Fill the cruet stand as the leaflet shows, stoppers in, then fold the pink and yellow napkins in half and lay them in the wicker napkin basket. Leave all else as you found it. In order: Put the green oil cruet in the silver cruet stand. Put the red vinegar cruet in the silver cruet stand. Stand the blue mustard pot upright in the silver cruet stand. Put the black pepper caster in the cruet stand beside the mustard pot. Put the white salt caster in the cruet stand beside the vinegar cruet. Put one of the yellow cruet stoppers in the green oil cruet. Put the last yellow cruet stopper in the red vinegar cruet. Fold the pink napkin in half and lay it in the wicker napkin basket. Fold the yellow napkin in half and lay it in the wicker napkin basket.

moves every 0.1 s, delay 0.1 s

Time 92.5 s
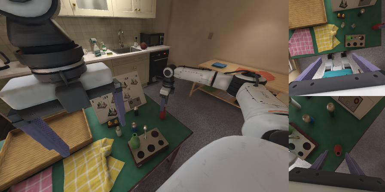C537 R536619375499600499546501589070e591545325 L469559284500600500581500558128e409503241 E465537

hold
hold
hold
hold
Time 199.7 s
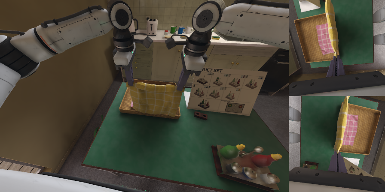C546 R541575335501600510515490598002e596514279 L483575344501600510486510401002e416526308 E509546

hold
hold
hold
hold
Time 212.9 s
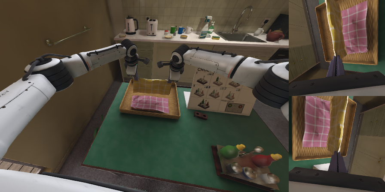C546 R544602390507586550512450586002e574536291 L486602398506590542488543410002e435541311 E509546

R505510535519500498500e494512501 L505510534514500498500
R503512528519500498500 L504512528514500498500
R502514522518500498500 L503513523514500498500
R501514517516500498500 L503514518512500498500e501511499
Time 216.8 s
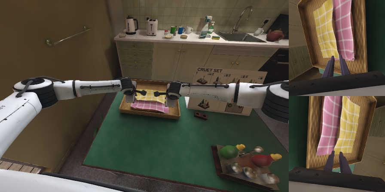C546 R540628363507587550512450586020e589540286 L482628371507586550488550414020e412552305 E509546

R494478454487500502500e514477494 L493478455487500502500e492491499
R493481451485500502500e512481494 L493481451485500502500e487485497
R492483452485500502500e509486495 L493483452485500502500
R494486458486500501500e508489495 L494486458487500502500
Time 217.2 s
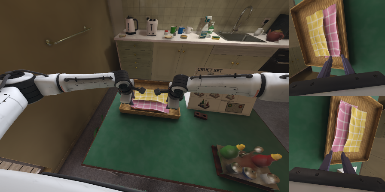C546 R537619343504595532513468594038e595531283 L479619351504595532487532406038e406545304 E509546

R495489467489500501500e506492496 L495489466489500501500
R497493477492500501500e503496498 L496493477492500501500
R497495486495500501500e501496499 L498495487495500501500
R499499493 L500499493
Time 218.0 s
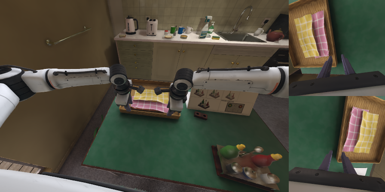C546 R536615332503598520514480597038e597528282 L478615340503598520487520403038e404543303 E509546

hold
hold
hold
hold
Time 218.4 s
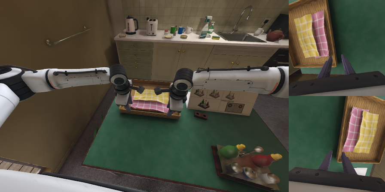C546 R536615332503598520514480597038e597528282 L478615340503598520487520403038e404543303 E509546

done
